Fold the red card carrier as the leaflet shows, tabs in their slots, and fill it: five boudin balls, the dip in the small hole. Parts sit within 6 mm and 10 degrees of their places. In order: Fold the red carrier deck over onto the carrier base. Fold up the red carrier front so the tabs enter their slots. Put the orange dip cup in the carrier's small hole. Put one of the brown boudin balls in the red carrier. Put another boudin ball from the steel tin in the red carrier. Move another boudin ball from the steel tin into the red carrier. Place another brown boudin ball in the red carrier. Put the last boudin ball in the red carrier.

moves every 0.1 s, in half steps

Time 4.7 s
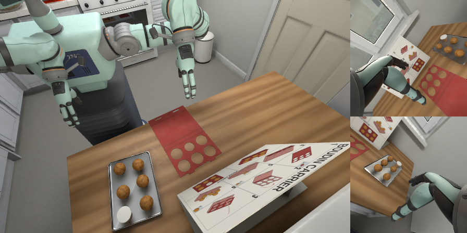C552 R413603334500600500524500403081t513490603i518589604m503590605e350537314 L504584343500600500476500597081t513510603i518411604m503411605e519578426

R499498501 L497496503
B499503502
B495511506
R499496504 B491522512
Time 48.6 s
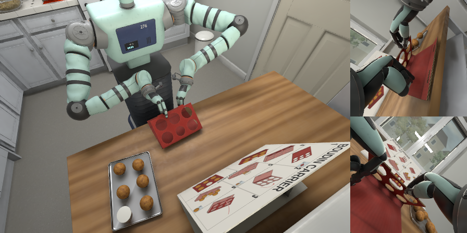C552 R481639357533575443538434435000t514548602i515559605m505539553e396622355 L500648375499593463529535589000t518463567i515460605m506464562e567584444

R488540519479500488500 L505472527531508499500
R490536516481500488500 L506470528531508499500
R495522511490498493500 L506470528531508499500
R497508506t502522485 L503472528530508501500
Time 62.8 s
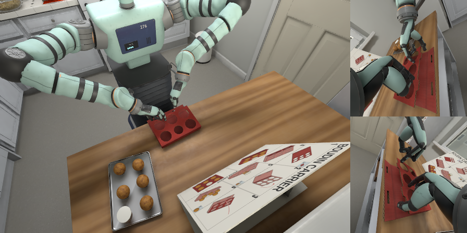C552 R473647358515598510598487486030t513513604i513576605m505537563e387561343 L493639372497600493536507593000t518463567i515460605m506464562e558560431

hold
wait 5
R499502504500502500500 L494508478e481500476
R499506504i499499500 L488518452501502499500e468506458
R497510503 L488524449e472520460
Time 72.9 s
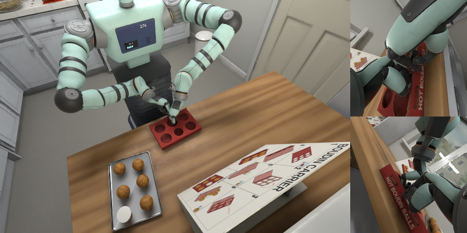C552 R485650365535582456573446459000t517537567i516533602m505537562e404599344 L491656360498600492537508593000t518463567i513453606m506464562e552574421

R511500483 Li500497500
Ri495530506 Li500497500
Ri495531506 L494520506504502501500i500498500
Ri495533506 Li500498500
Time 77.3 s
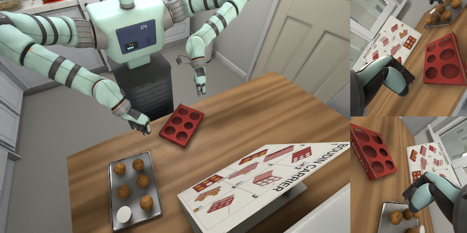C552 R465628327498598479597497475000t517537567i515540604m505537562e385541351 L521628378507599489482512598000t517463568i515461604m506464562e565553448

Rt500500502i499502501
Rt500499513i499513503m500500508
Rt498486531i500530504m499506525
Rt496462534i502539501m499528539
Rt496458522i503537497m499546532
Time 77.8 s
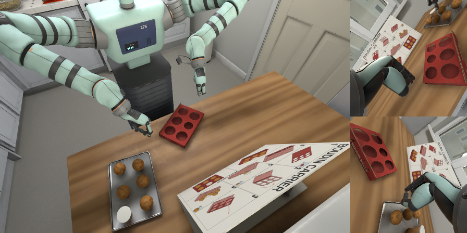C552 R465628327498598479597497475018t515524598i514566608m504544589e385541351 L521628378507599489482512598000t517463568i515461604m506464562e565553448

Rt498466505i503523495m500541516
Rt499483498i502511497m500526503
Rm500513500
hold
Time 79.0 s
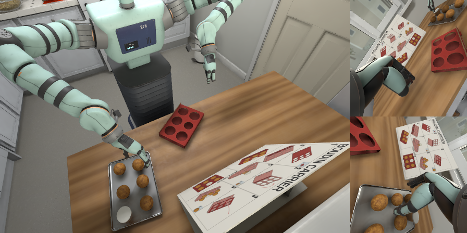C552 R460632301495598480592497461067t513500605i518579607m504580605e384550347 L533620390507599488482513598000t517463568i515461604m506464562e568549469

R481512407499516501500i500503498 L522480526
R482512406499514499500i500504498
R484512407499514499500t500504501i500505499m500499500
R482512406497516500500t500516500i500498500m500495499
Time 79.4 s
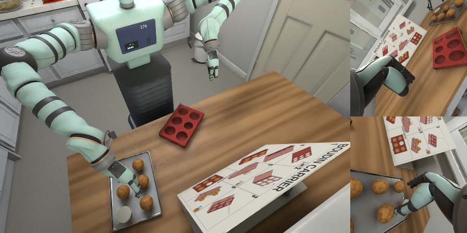C552 R457635280492598481587497451065t513502605i518581607m504579605e388561343 L535618392507599489482512598000t517463568i515461604m506464562e569549475

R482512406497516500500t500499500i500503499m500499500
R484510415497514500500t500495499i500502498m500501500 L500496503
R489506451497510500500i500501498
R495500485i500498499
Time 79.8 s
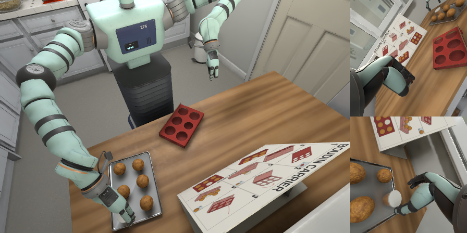C552 R454638265491598482582497443066t513501605i517580605m504578605e395573341 L535618391507599489482512598000t517463568i515461604m506464562e569549475

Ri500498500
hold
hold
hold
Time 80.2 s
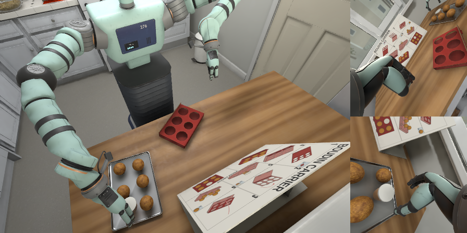C552 R454638265491598481582497443066t513500604i517579605m504578605e396573341 L535618392507599489482512598000t517463568i515461604m506464562e569549475

R497518503t500505500i500495500m500495500
R496538504
R497542506t500505500i500495500m500495500
R499536504t500505500i500495500m500495500
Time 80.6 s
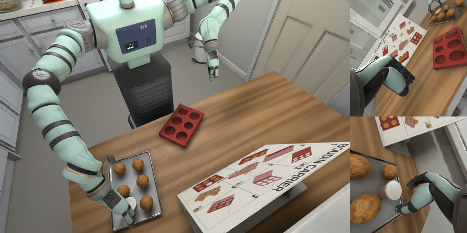C552 R454646265491598481582497443055t513505604i517573605m504573605e396577341 L535618392507599489482512598000t517463568i515461604m506464562e569549475

R500524503t500505500i500495500m500495500
R499514504t500505500i500495500m500495500
R497504503t500505500i500495500m500495500
Rt500505500i500495500m500495500
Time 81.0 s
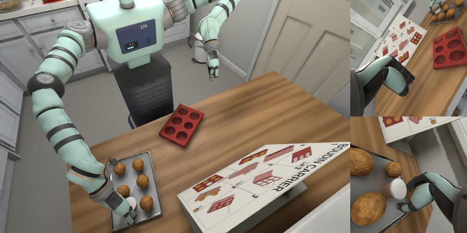C552 R454649265491598481582497443043t513511604i517567605m504567605e397580341 L535618392507599489482512598000t517463568i515461604m506464562e569549475

Rt500504500i500495500m500495500
Rt500504500i500495500m500495500
Rt500504500i500495500m500495500
Rt500504500i500495500m500495500
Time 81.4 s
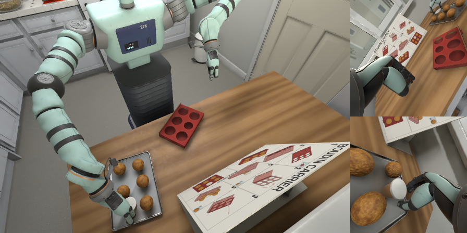C552 R454649265491598481582497443032t513516604i517561605m504560605e397580341 L535618392507599489482512598000t517463568i515461604m506464562e569549475

R499496504t500504500i500495500m500495500
Rt500504500i500495500m500495500
Rt500504500i500495500m500495500
Rt500504500i500495500m500495500
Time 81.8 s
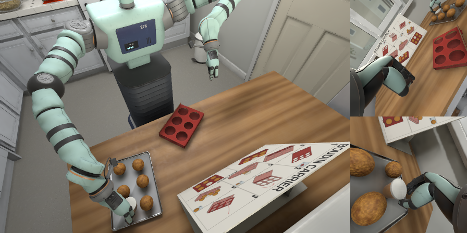C552 R454649265491598481582497443022t513520605i517555605m504554605e397580341 L535618392507599489482512598000t517463568i515461604m506464562e569549475

Rt500505500i500495500m500495500
Rt500505500i500494500m500495500
Rt500505500i500494500m500495500
Rt500505500i500494500m500495500
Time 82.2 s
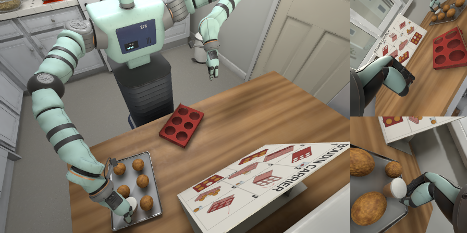C552 R453649265491598481582497443010t513526605i517548606m504548605e397580341 L535618392507599489482512598000t517463568i515461604m506464562e569549475

Rt500505500i500494500m500495500
R499494504t500505500i500494500m500495500
Rt500505500m500496500
Rt499505500
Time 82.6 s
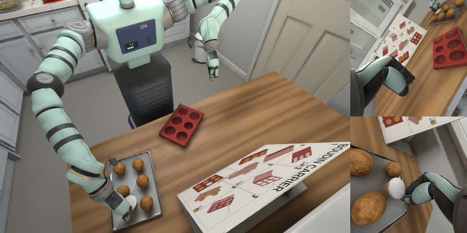C552 R454649265491598481582497443000t513531605i517541605m504543606e397580341 L535618392507599489482512598000t517463568i515461604m506464562e569549475

Rt499505500
Rt500504499i500499500m500499500
R499488501t500500499i501502500m499502500
R496472499t500486501i501517503m499514502
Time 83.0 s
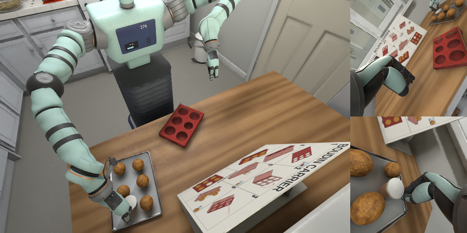C552 R453647265491598481582497443000t512532605i518543606m503543606e397580341 L535618392507599489482512598000t517463568i515461604m506464562e569549475

R494454500t500472501i502532502m500530501e499478499
R499440507t500470500i499529500m500531500e496464499
R509448525500494500500i499519497m501520498e490460502
R522474555500486500500t500490498i499510497m500511498
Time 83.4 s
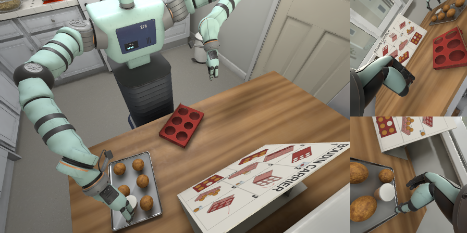C552 R455638268491598480584497446060t512502605i518574606m503575606e394571341 L535618392507599489482512598000t517463568i515461604m506464562e569549475

R522492555500484500500
R511498529i500503500
hold
hold
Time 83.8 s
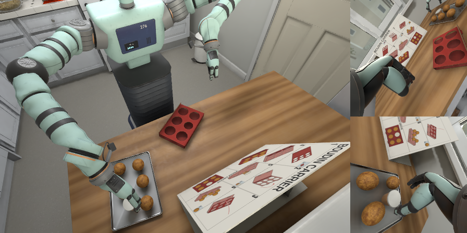C552 R457638273492598480587497451066t512500604i518579605m503579605e392568342 L535618392507599489482512598000t517463568i515461604m506464562e569549475

hold
hold
hold
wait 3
R497516503t500506500i500496500m500495500
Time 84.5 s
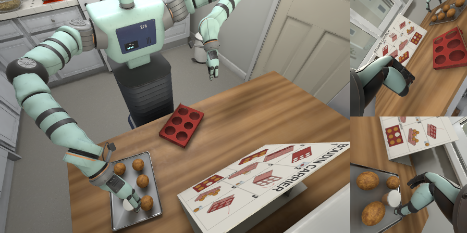C552 R457638273492598480587497451065t512500604i518579606m503578605e392568342 L535618392507599489482512598000t517463568i515461604m506464562e569549475

R497536503
R499542501t500506500i500496500m500495500
R499538501t500506500i500496500m500495500
R497524503t500505500i500496500m500495500
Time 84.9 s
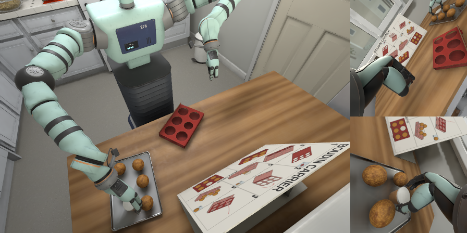C552 R457647273492598480587497451051t512508604i518573606m503572605e393574341 L535618392507599489482512598000t517463568i515461604m506464562e569549475

R499512504t500505500i500496500m500495500
R499504504t500505500i500496500m500495500
Ri500496500m500495500
Rt500504500i500495500m500495500
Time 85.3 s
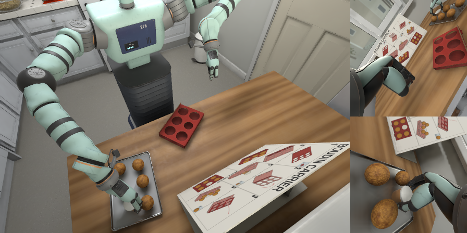C552 R457649273492598480587497451042t512512604i518568606m503566605e394575341 L535618392507599489482512598000t517463568i515461604m506464562e569549475

Rt500499500i500495500m501500500
Ri500495500m500501500
Ri500494500
Rt500504500i500498500m500498500
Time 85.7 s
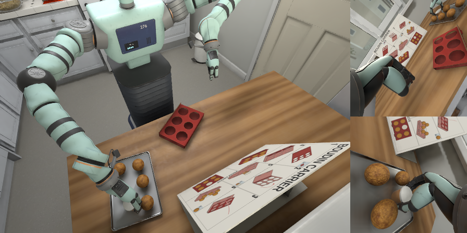C552 R457649273492598480587497451041t512511604i518563606m503567605e394575341 L535618392507599489482512598000t517463568i515461604m506464562e569549475

Rt501511499i500496499m500496499
Rt501517498i500493499m500494499
Ri500492498
Rt501515497i499490498m500493499
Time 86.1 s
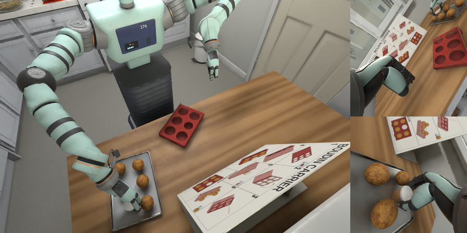C552 R457649273492598480587497451036t513515604i518563605m503565605e394575341 L535618392507599489482512598000t517463568i515461604m506464562e569549475

Ri499489498
R500490503
R500460503
R502428507e492460503
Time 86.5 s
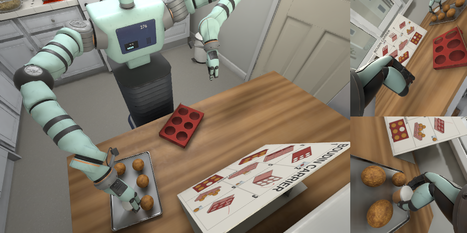C552 R457643273492598480587497451035t513515604i518563605m503563605e393573341 L535618391507599489482512598000t517463568i515461604m506464562e569549475

R510428524500494500500e493452504
R522446543500488500500
R540470566500482500500
R551488585500476500500
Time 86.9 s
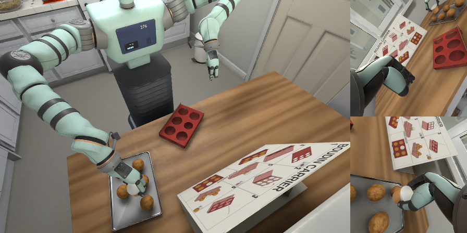C552 R464634284495598479592496460035t513515604i518563605m503563605e391563342 L535618392507599489482512598000t517463568i515461604m506464562e569549475

R557498593501474501500
R557498596503474500500e520482502
R557498596501474499500e528482502
R557498596501474499500e531486502
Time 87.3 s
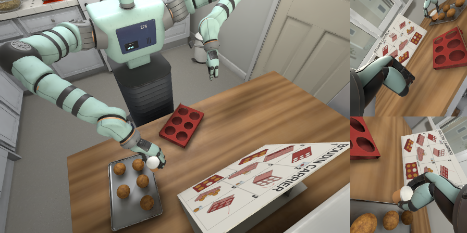C552 R477634304499598478598496479035t513515604i518563605m503563605e394558343 L535618392507599489482512598000t517463568i515461604m506464562e569549475

R557498596500474500500
R557500596500472500500
R557500596503474500500
R556500595503474500500
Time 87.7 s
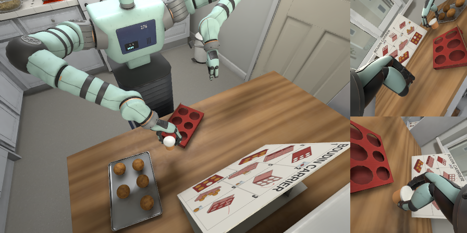C552 R490635325503598479600497499035t513515604i518563605m503563605e402555344 L535618392507599489482512598000t517463568i515461604m506464562e569549475

R556498595500474500500e547498506
R555498596500474500500e553498509
R554500594501474499500e554502510
R553502589501474499500
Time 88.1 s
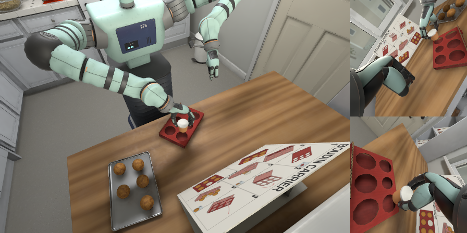C552 R503635345507598480598497519035t513515604i518563605m503563605e413554346 L535618392507599489482512598000t517463568i515461604m506464562e569549475

R540516568500480500500
R522532543500488500500
R509542522
R499544507
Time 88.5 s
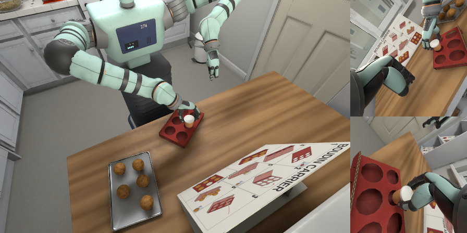C552 R508643353508598481596497527035t513515604i518563605m503563605e421559347 L535618392507599489482512598000t517463568i515461604m506464562e569549475

R496538502t500514497
R496528502
R497514503
hold
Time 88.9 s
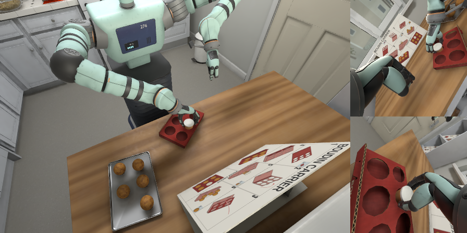C552 R508649353508598481596497526035t512515604i518562605m503563605e422565346 L535618392507599489482512598000t517463568i515461604m506464562e569549475

hold
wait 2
R496498502
R494498500
hold
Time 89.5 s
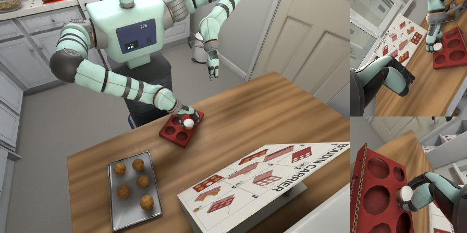C552 R508649353508598481596497526035t512515604i518562605m503563605e421565346 L535618392507599489482512598000t517463568i515461604m506464562e569549475

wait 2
Rt500507499i500495499m500497499
Rt501500500i500499500m500499500
Rt500499500i500501500m500501500
Rt500499500i500502500m500502500
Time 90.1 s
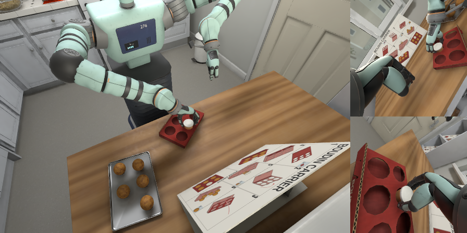C552 R508649353508598481596497526038t512513604i518563605m503564605e421565346 L535618392507599489482512598000t517463568i515461604m506464562e569549475

Rt500499500i500502500m500503500
Rt500498500i500503500m500503500
Rt500492500i500508500m500508500
Rt500488500i500513500m500512500
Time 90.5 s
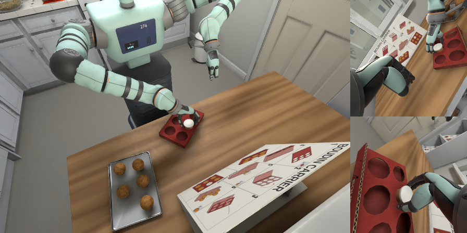C552 R508649353508598481596497526046t512510604i518568605m503569606e421565346 L535618392507599489482512598000t517463568i515461604m506464562e569549475

hold
hold
hold
hold
R497496503
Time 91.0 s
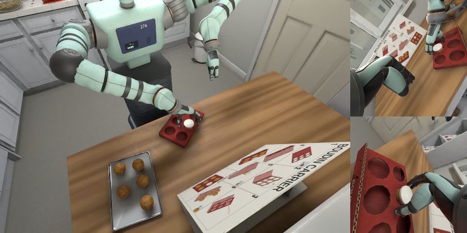C552 R508649353508598481596497526066t512500604i518578605m503578606e421565346 L535618392507599489482512598000t517463568i515461604m506464562e569549475

R497492503
R497472500
R493444499
R480438489500504500500e479446505
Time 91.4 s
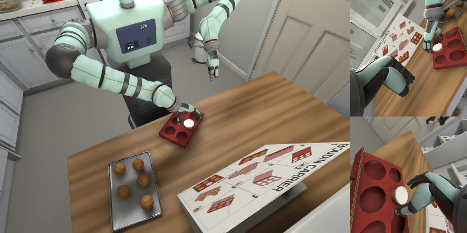C552 R507643352508598481596497526066t512500604i518579605m503578606e420560347 L535618392507599489482512598000t517463568i515461604m506464562e569549475

R460454470500512500500e463462498
R439476450500520500500e443482490
R426490438500526500500e435496487
R421498432500528500500e430502489
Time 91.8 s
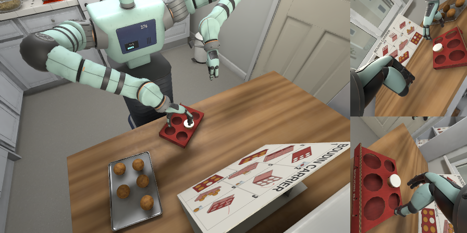C552 R496636342506598480599497513066t512500604i518579605m503578606e408555345 L535618392507599489482512598000t517463568i515461604m506464562e569549475

R419500431500528500500e430506492
R419500431500528500500e436500497
R421502432500526500500e442502500
R422500431499526501500
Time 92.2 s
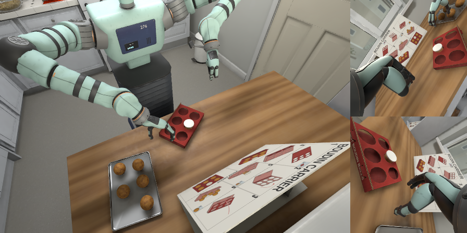C552 R478637326502598479600496492066t512500604i518579605m503578606e392555344 L535618392507599489482512598000t517463568i515461604m506464562e569549475

R421500430499528501500
R421498430500528500500
R422498431500528500500
R439502448499522501500
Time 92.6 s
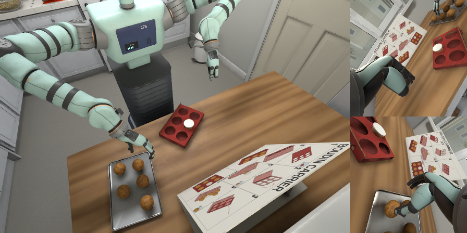C552 R461637310498598479596496471066t512500604i518579605m503578606e380556346 L535618392507599489482512598000t517463568i515461604m506464562e569549475

R471506478
R494506497
R501500501500500500500
hold
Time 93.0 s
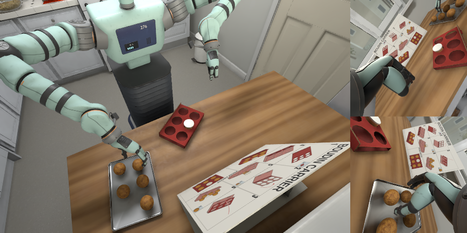C552 R457639307496598479594497467066t512500604i518579605m503578606e379557346 L535618392507599489482512598000t517463568i515461604m506464562e569549475

hold
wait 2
R500498503
R502498504
hold
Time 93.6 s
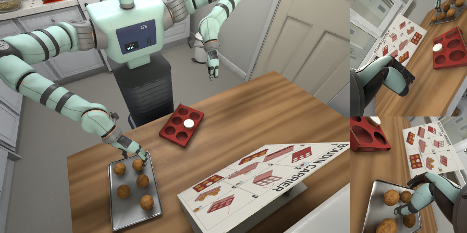C552 R457639307496598479594497467066t512500604i518579605m503578606e379557346 L535618392507599489482512598000t517463568i515461604m506464562e569549475

hold
hold
R500516503t500507501i500495500m500495500
R503536503
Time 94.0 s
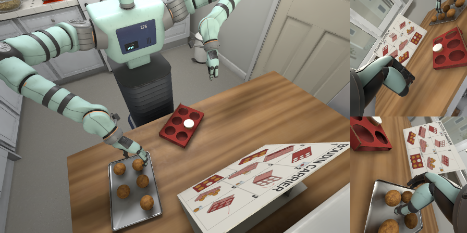C552 R458642307496598479594497467060t512503605i518576605m503576606e379558345 L535618392507599489482512598000t517463568i515461604m506464562e569549475

R502542504t500506500i500495500m500495500
R500538503i500495500m500495500
R499526501t500503500i500495500m500495500
R497514503t500504500i500495500m500495500
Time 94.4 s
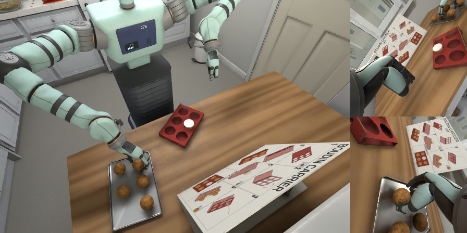C552 R458649307496598479594497467049t512508605i518570605m503570606e380564344 L535618392507599489482512598000t517463568i515461604m506464562e569549475

Rt500504500i500495500m500495500
Rt500504500i500495500m500495500
Rt500504500i500495500m500494500
Rt500504500i500495500m500494500
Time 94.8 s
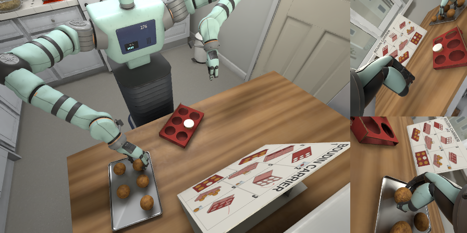C552 R458650308496598479594497467039t512512605i518564605m503563606e380565344 L535618392507599489482512598000t517463568i515461604m506464562e569549475

Rt500499500i500495500m500494500
Rt500503499i500498499m500499499
R499498501t501511499i500496499m500499499
Rt501517498i500494499m501498499
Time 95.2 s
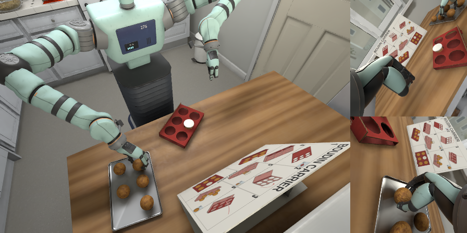C552 R458650307496598479594496467037t513513604i518562605m503562605e380565344 L535618392507599489482512598000t517463568i515461604m506464562e569549475

Rt501516498i500492499m501496499
Rt501516497i500489498m500493498
R500498503
Ri499489498
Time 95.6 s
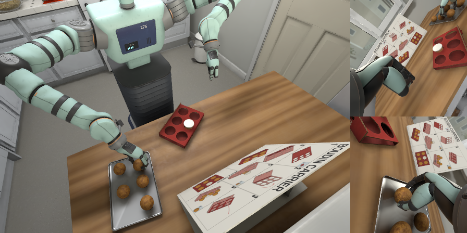C552 R458650308496598479594496467034t512515604i518562605m503561605e380565344 L535618392507599489482512598000t517463568i515461604m506464562e569549475

R500492503
R499460501
R502426504e503442511
R513424518500496500500
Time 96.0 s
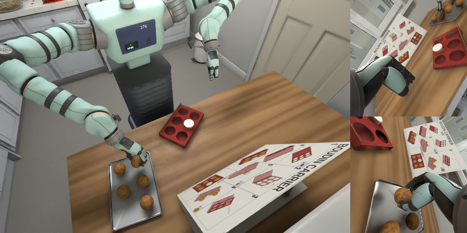C552 R459640308497598479594496467034t512515604i518561605m503561605e380559345 L535618391507599489482512598000t517463568i515461604m506464562e569549475

R528442535500492500500
R548468554501486501500
R567488569501480501500
R574498579500476500500
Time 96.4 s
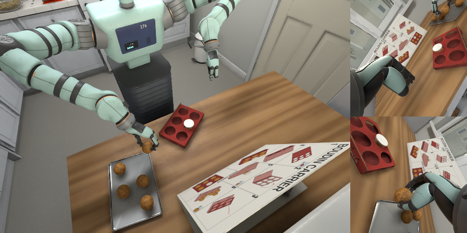C552 R471634320499598479598497479034t512515604i518561605m503561605e385554345 L535618392507599489482512598000t517463568i515461604m506464562e569549475

R575500583500476500500e558504492
R575498583500476500500e566504494
R574498582500476500500e571500498
R574498582501476499500
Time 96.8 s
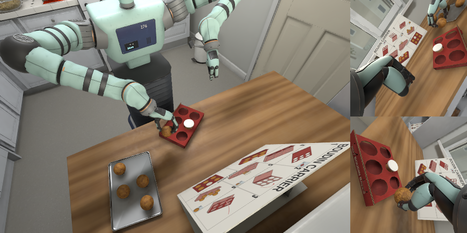C552 R488635338502598479600497497034t512515604i518561605m503561605e398554344 L535618392507599489482512598000t517463568i515461604m506464562e569549475

R574498582501476499500
R574498582500476497500
R574498579500476497500
R574500579500476500500
